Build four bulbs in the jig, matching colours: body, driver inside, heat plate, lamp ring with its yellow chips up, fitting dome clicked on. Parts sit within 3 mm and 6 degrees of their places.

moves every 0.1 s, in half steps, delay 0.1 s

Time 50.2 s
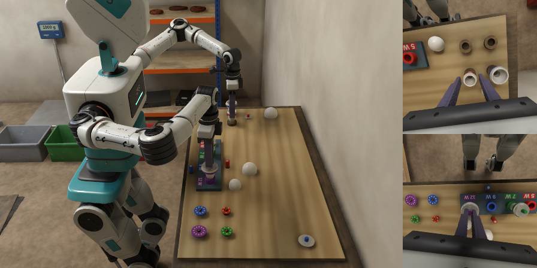C532 R499699515500600499521501598011e467631448 L526708621500600500504500600054e471625670

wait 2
R500500500
R500500500500500500540 L500500500500500500485
R500500500500500500540
R500500500500500500540
R500500500500500500540
R500500500500500500540
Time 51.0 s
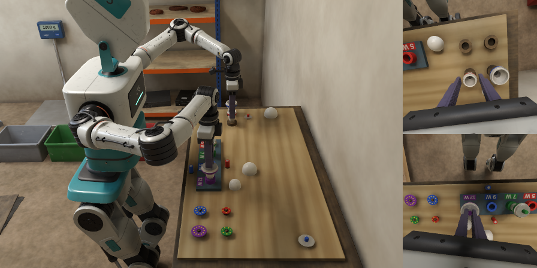C532 R499699515500600499521501598015e467631448 L526708621500600500504500600042e471625670

R500500500500500500533 L500500500500500500496
hold
hold
hold
hold
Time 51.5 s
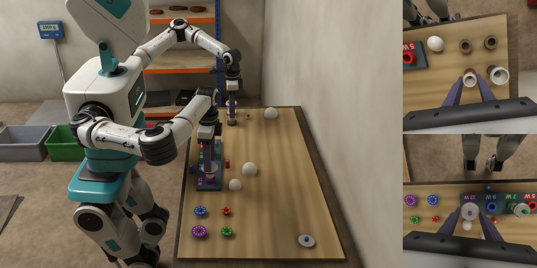C532 R499699515500600499521501598059e467631448 L526708621500600500504500600041e471625670

R500498500 L500496500
R500486500 L500470500
R499474496 L499442498
R496468472500498500500 L492440482
R492470447500496500500 L482452465
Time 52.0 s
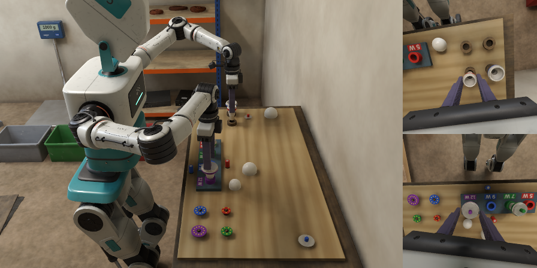C532 R499694513500600499521501598059e465630446 L525699619500600499504501600041e470622670

R486484421500494500500e445498444 L470462444
R484502404500492500500e431506434 L463470430
R484514395500492500500 L459480422
R483524397500492500500 L459488420e518474465
R483530399498492500500 L459494420e519474461
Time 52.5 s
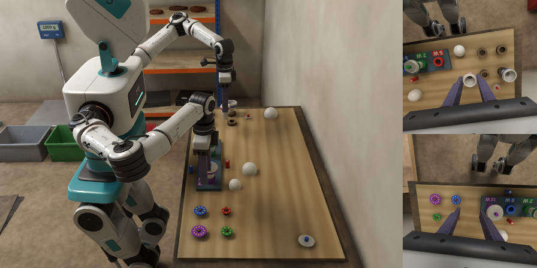C532 R494695488500600500514500599059e447633429 L515691601500600500504500600041e474615662

R484534402498492500500 L457498422e522478458
R484538404498492501500 L457506422e525482455
R485542406500494502500 L461514423e526486451
R488540421500494500500 L466518434e523492454
R490536438498494500500 L473520448e519496463
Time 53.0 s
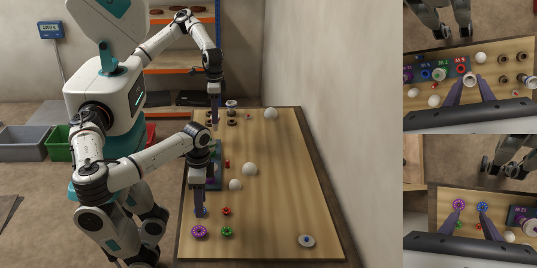C532 R490706462500600501507499600059e428640420 L504693580500600500504500600041e480610649

R494530457498496500500 L481520467
R496524474 L489518479
R499512487 L494510490
L499502498
hold
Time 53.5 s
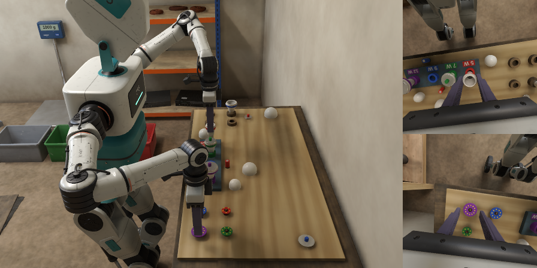C532 R489711456500600500505500600059e423642419 L501697575500600500504500600041e483611645

hold
R500512502 L502506500
R498524501 L501514502
R498528501 L501522502
R500524500 L500526500
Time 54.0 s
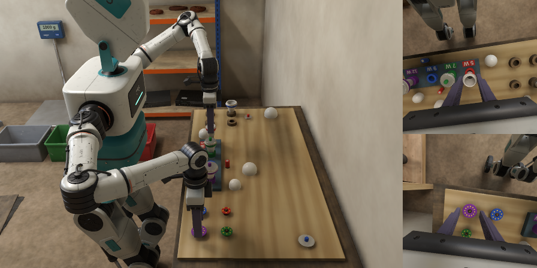C532 R489715456500600500505500600059e423643419 L502700575500600500504500600041e483612645

R500520500 L498526500
R500514500 L500522500
L500512500
hold
hold
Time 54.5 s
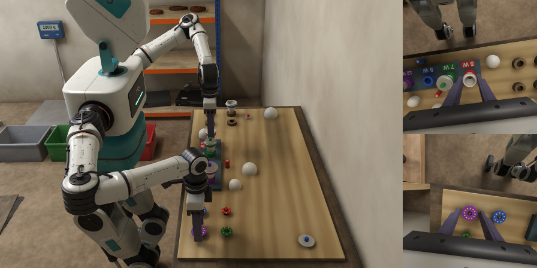C532 R489718456500600500505500600059e423644419 L501704575500600500504500600041e485614645

R500500500500498500486 L500500500500500500525
hold
R500500500500500500500
hold
hold
hold
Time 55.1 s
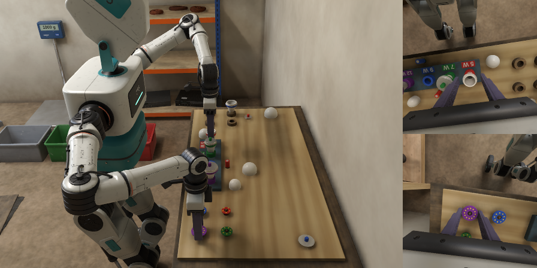C532 R489718456500600500505500600047e423644419 L501704575500600500504500600066e485614645

R500496500 L500496500
R500482500500500500496 L500478500
R501466502 L501460502
R504458517 L509456523e478482524
R505456538 L519460548e471490543
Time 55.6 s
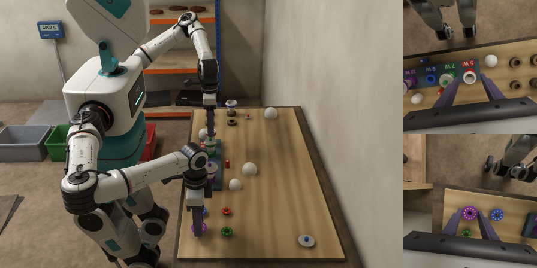C532 R489712457500600500505500600047e424643420 L502697577500600500505500600066e482611647

R509454558 L526470574e468502558
R512454573 L533478588e464512565
R514458579 L535486595e462518565
R514462581 L535494595e463522559
R513466583 L535500595e465524551
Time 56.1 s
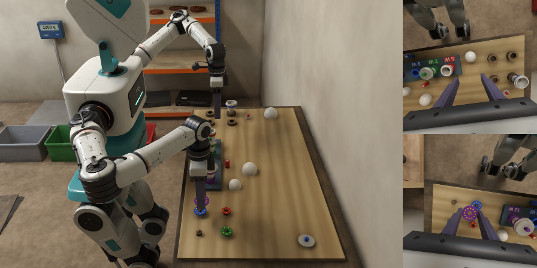C532 R492700477500600499505501600047e439637425 L511692600500600499504501600066e472615664

R513470583 L537502597e467526546
R515474584 L537506597e468526542
R517478586 L535510595e471524534
R516482588 L535514595e475524529
R514488588 L534518590e480524524
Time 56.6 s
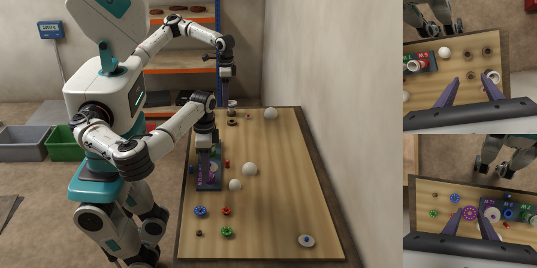C532 R496693500500600499505501600047e457631437 L521694626499600499505501600066e464622675

R511496575 L529522577e486520517
R510504560 L522522563
R507512541 L517520543
R504514526 L512518528e498522508
R501510513 L505510512
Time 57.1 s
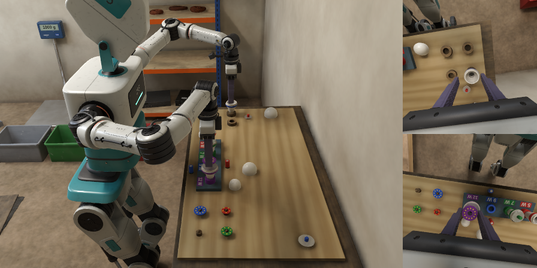C532 R499694515500600499505501600047e467630448 L526700642499600499505501600066e461628679

hold
hold
hold
R500504498 L500514500
R500510498 L500526500
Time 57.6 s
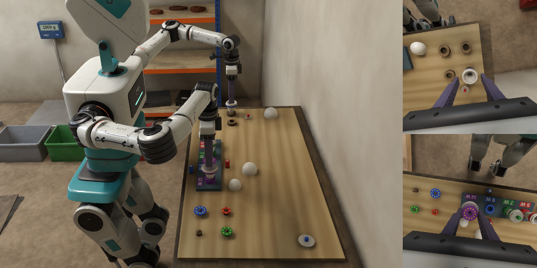C532 R499695515500600500505500600047e467630448 L527701642500600500505500600066e461629679

R502516499 L500532500
R502518500 L500530500
R500516500 L500522500
R498512500e499500498 L500514500
R500508500e498494500 L500506500
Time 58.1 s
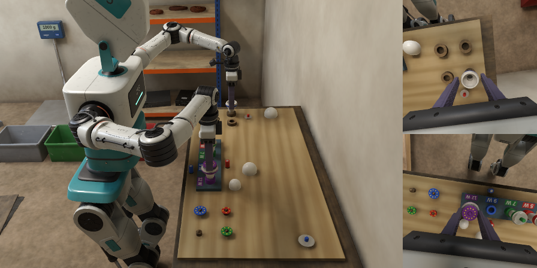C532 R499699515500600500505500600047e467632447 L527708642500600500504500600066e462631679

Re500494502
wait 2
R500500500500500500510 L500500498500500500484
hold
L500500500
hold
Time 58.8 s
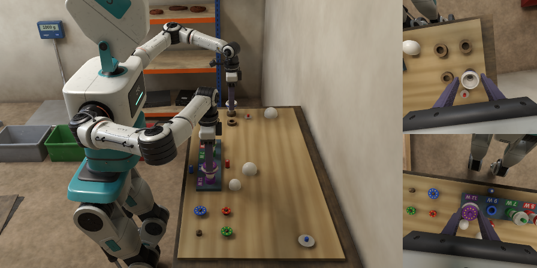C532 R499699515500600499505500600047e467631448 L527708642500600500504500600056e462631679

hold
hold
R500492500 L500484500500498500496
R500480500 L500454500
R509472490500502498500 L497438487500500500500
